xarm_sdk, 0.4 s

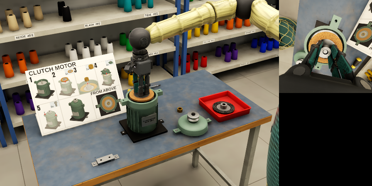R 766 -11 203, -1 0 -100, 94 -34 -1, 28. Base. Camera -16 837 882, 59 -63 -52, -74 -67 -3
arm.set_servo_cartesian([765.9, -10.9, 203.4, -179.7, 0.0, 70.0])
arm.set_gripper_position(216)
base.move(0.0, 0.0, 0.0)

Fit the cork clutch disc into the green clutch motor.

arm.set_servo_cartesian([766.1, -11.2, 193.2, -179.8, 0.1, 70.0])
arm.set_gripper_position(0)
base.move(0.1, 0.0, 0.0)
